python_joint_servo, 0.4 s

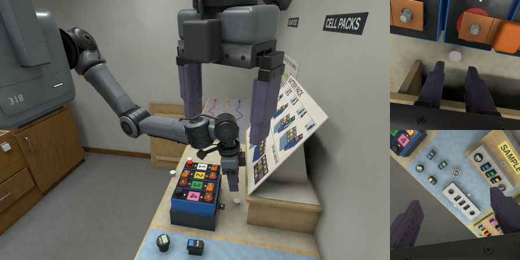R joints 134 12 -139 62 -77 56 -110, 604 -217 453, 2 6 -100, 85 -53 -1, 94. L joints 35 -8 -21 68 30 -94 -8, 630 90 84, 18 0 -98, 0 100 0, 31. Torso joints 775. Base. Camera 621 -468 563, -19 87 -45, 98 20 -2
right.servo_j([2.332, 0.216, -2.424, 1.084, -1.346, 0.972, -1.917])
right.gripper.move(0.094)
left.servo_j([0.613, -0.138, -0.369, 1.185, 0.525, -1.645, -0.132])
left.gripper.move(0.031)
torso.move(0.775)
base.move(0.000, 0.000, 0.000)

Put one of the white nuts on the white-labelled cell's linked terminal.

left.servo_j([0.605, -0.151, -0.345, 1.146, 0.511, -1.597, -0.138])
